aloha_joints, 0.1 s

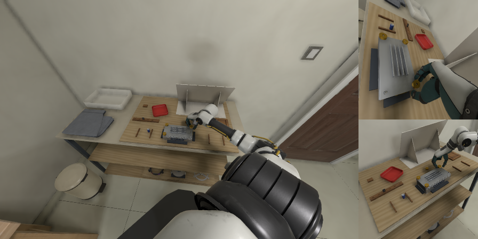R joints -6 52 98 50 -52 3, 431 -474 81, -1 0 -100, 100 7 -1, 31, tips 14 24 125, 24 70 125, 6 70 126, -10 40 65, -22 39 59. Torso joints 414. Base. Head -39 45. Camera 56 -57 719, 54 -44 -72, -63 -78 0
[-0.105, 0.910, 1.716, 0.869, -0.909, 0.051, 0.33, 0.014, 0.024, 0.125, 0.024, 0.070, 0.125, 0.006, 0.070, 0.126, -0.010, 0.040, 0.065, -0.022, 0.039, 0.059, 0.414, 0.000, 0.000, 0.000, -0.681, 0.792]

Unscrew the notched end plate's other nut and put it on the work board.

[-0.095, 0.778, 1.765, 0.468, -1.036, 0.523, 0.33, 0.015, 0.024, 0.125, 0.024, 0.071, 0.125, 0.006, 0.070, 0.126, -0.010, 0.040, 0.066, -0.021, 0.039, 0.059, 0.414, 0.000, 0.000, 0.000, -0.680, 0.792]
